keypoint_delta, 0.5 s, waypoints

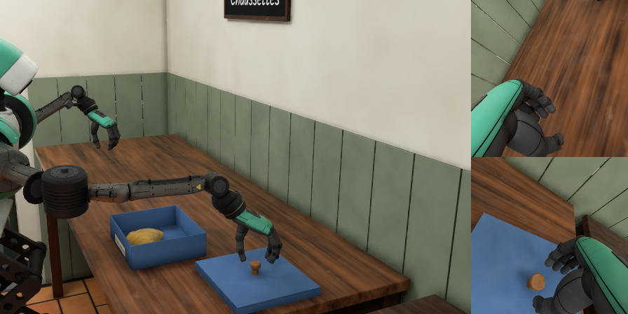R 56 588 1221, 0 100 0, 99 0 17, 48, tips 15 15 125, 21 78 126, 4 79 126, -12 80 122, -27 79 109. L -496 509 1997, -1 100 1, -96 -1 27, 33, tips 15 -23 124, 21 -71 126, 4 -70 125, -13 -71 122, -28 -73 109. Base. Camera 661, 0 27 96, 100 -1 0

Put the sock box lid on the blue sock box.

R500519500505501502495501500t500503500i500498500m500497500r500497500l499500500 L500500500496500501504500499t500500500i500500500r500500500l500500500 B500500500
